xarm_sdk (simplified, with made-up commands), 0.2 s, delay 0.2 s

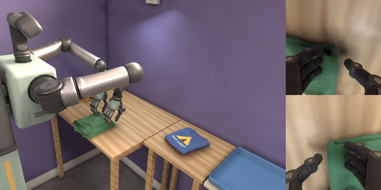R 484 -80 43, -16 6 -98, -99 -2 16, 42, tips 0 -31 145, 23 29 147, 0 29 147, -23 29 147. L 484 67 43, -17 -6 -98, 99 0 -17, 42, tips 0 31 145, 23 -29 147, 0 -29 147, -23 -29 147. Base. Camera -227 -1024 788, 65 63 -43, 72 -69 6
right.set_servo_cartesian([483.8, -79.9, 43.2, 170.6, 3.6, -89.7])
right.set_gripper_position(281)
right.move_thumb(0.0, -30.6, 144.9)
right.move_index(23.0, 29.0, 147.0)
right.move_middle(0.0, 28.7, 146.6)
right.move_ring(-23.0, 28.9, 146.6)
left.set_servo_cartesian([483.9, 67.0, 42.6, -170.3, 3.4, 90.5])
left.set_gripper_position(280)
left.move_thumb(0.0, 30.5, 144.8)
left.move_index(23.0, -28.5, 147.0)
left.move_middle(0.0, -28.7, 146.7)
left.move_ring(-23.0, -28.9, 146.5)
base.move(0.0, 0.0, 0.0)

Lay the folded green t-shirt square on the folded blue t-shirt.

right.set_servo_cartesian([481.8, -78.8, 22.8, 170.7, 3.6, -89.7])
right.set_gripper_position(274)
right.move_thumb(0.0, -29.6, 144.9)
right.move_index(23.0, 28.0, 147.0)
right.move_middle(0.0, 28.5, 146.6)
right.move_ring(-23.0, 28.7, 146.6)
left.set_servo_cartesian([480.9, 66.8, 20.9, -170.4, 3.4, 90.5])
left.move_thumb(0.0, 30.2, 144.8)
left.move_index(23.0, -28.3, 147.0)
left.move_middle(0.0, -29.4, 146.7)
left.move_ring(-23.0, -27.9, 146.5)
base.move(-0.1, 0.0, 0.0)
